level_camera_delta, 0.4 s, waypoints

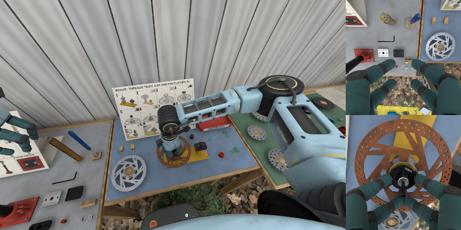R -12 513 237, 0 100 0, 51 0 -86, 32, tips 19 -24 131, 19 24 131, -19 7 126, -19 -7 126. L -409 299 157, 0 100 0, 98 0 21, 24, tips 19 20 131, 19 -20 131, -19 -20 131, -19 20 131. Base. Camera 1397, 0 76 66, 100 0 0

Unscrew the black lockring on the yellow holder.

R517500491500375500485t499518494i501473490m500493497r500507497 L500500500500500500501t500500500i500500500m500500500r500500500 B500500500
